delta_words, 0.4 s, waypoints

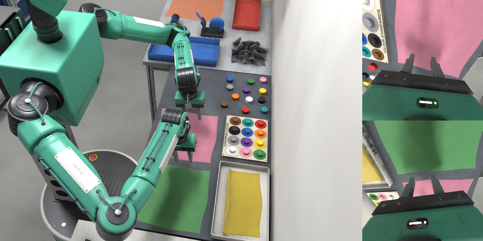R 4 1030 723, 14 99 -3, -97 14 18, 44. L 45 1028 932, 14 99 -3, -97 15 18, 44. Base. Camera 1092, 0 75 66, 100 0 0

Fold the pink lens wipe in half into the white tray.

R left 16 down 26 away 62 tipaway 2 tipleft 8 open 6 L left 15 down 25 away 61 tipaway 2 tipleft 8 open 6 B500500500
